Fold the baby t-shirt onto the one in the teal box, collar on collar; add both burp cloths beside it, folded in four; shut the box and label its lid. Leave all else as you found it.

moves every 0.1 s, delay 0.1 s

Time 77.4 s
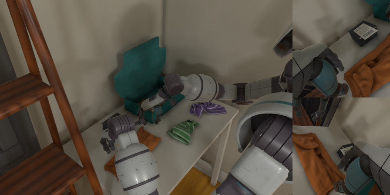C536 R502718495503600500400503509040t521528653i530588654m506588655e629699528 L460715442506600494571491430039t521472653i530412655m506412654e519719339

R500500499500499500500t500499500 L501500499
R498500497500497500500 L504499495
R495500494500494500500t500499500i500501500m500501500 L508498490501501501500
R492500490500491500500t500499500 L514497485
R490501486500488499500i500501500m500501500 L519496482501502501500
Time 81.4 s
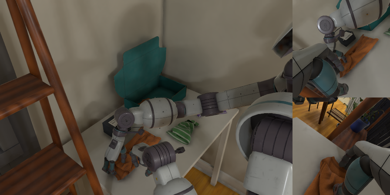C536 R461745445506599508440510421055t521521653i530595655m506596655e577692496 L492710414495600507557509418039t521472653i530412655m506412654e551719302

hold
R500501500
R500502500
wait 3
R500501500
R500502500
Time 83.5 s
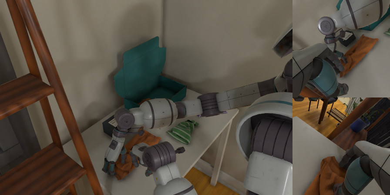C536 R461746445506600508440510421054t521521653i530595655m506595655e578693496 L492710414495600507557509418039t521472653i530412655m506412654e551719302

R501501502t501515498i500491499m500495499
R500501501500500501500t502522496i499486498m500492498
R500500501t501520496i499487498m500492499
R501500501500500500500i500490498m500492499
Rt500503500i500496500
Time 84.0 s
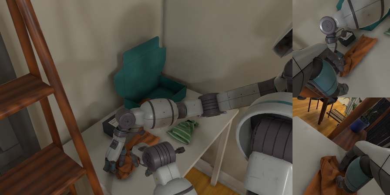C536 R462746445505600507440509421017t523545649i529579652m506586653e579693497 L492710414495600507557509418039t521472653i530412655m506412654e551719302

Rt498483505i500509503m500502502
Rt498483504i500510503
R500500501t499489502i500505501m500502501
R501500501t500496500
R501500501t500501500i500499500m500498500
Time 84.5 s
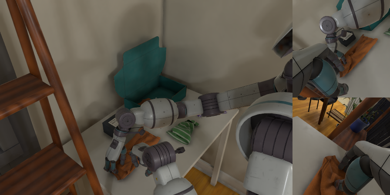C536 R462746446505600507440509421033t521531653i529585654m506586654e579693497 L492710414495600507557509418039t521472653i530412655m506412654e551719302

R501500501t500504500m500499500
Rt501511498i500495499m500498499
Rt502518496i500490498m500495499
R500500501t502521494i500487496m500493498
R501500501i500490497m500494498
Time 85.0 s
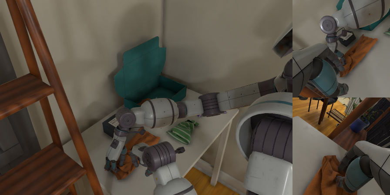C536 R462746446505600507440509421007t523549649i529575652m506580653e579693497 L492710414495600507557509418039t521472653i530412655m506412654e551719302

Rt501509497i500493498m500495499
R501501501
R500501501501500499500t500506498i500494499m500497500
R501500501t500507498i500493499m500497500
Rt501508498i500492498m500497500
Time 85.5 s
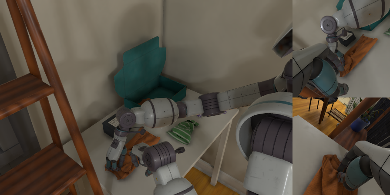C536 R463747447506599508440510421000t523554648i530572652m506574652e579693498 L492710414495600507557509418039t521472653i530412655m506412654e551719302

R501501501t501508498m500497500
Rt501509497i500491497m500497499
R501500501i500490497
R501500501t501509497m500498500
Ri499491497
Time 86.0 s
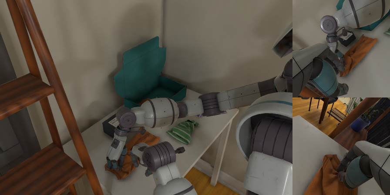C536 R463747447506599508440510421000t522558648i530568652m506570652e580693498 L492710414495600507557509418039t521472653i530412655m506412654e551719302

R500501501i499492498m501497500
R501501501t502508497i499491497
R501501501m500497499
Rt503510497i500490496m500497499
hold
Rt503510496i500489496
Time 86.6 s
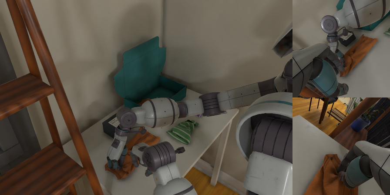C536 R463747447506599508440510421000t521558649i530569653m506569653e580694498 L492710414495600507557509418039t521472653i530412655m506412654e551719302

Rt503510496m500496499
R500500501
R501496502499500501500t503511496m500496498
R502491503498500502500e504498508
R504485504496500502500i499488496e507499512
R505481506495500503500m501496498
R506481508494500504500
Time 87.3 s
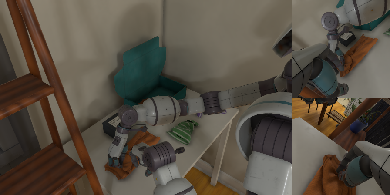C536 R464742449503600504440505420000t521558649i531569654m506569653e583694502 L492711414495600507557509418039t521472653i530412655m506412654e551720302

R507481510494500505500t503512495m500495498
R508482511493500504500i499488495
R509484513493500504500
R510484514493500504500
R510486515494500504500
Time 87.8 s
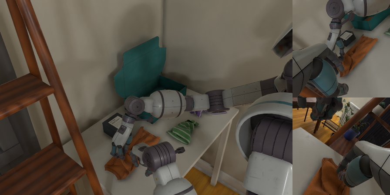C536 R468733453495600494440492421000t521558649i530569654m506568653e590696508 L492710414495600507557509418039t521472653i530412655m506412654e551720302

R509489513495500504500
R507492510496500503500
hold
hold
hold
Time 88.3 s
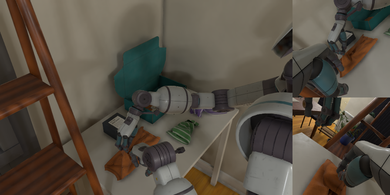C536 R472728459489598486440482422000t521558649i530569654m506568653e598698512 L492710414495600507557509418039t521472653i530412655m506412654e551720302

R500500500
R500500500
R497502497501500499500
R493505492503500497500
R489509487505500496500
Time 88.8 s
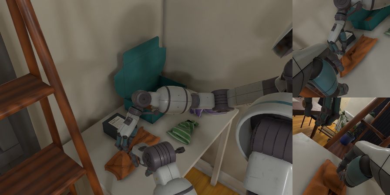C536 R471728458490599487440483422000t521558649i530569654m506568653e597698511 L492710414495600507557509418039t521472653i530412655m506412654e551720302

R487512485507500495500
R488513484508500495500
R489513487508500495500
R491515488509500494500
R493515490510500494500
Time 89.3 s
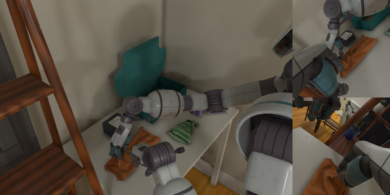C536 R466734452499600498439498421000t521558649i530569654m506568653e586694505 L492710414495600507557508418039t521472653i530412655m506412654e551720302

R495513492509500495500
R497510495506500496500
R498504497503500498500
R500502500501500499500
hold
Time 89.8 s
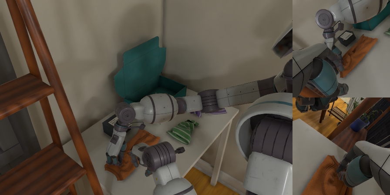C536 R463740448508599511440513421000t521558649i530569654m506568653e578690500 L492710414495600507557508418039t521472653i530412655m506412654e551720302

hold
hold
hold
R500500499t502506498i499491497m501498499
R499500499501500500500t501494502i499499500m500502501
R499500499501500499500t500487504i499503501m500504502
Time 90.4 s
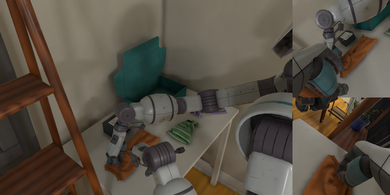C536 R463740448508599511440514421000t521556650i530569654m506568653e577690500 L492710414495600507557509418039t521472653i530412655m506412654e551720302

R499500499501500499500t501483504i500506501m500508502
R500500498501500499500t501492502i500502501m500502501
Rt500495500i500504500m500503500
R499499499501500500500t500500499i500500499m500500499
R499500499501500499500t500496500i500504500m500504500
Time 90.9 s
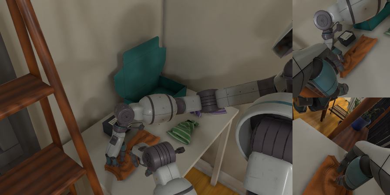C536 R463740448510599513440516421011t521542653i530574655m506574654e576689499 L492710414495600507557509418039t521472653i530412655m506412654e551720302

R499500498501500499500t500499500i500501500m500501500
R499500498t500496500i500504500m500504500
R499500498t500498500i500502500m500501500
R499500498t500495500i500505500m500504500
R499501498501500500500t500498500i500502500m500502500
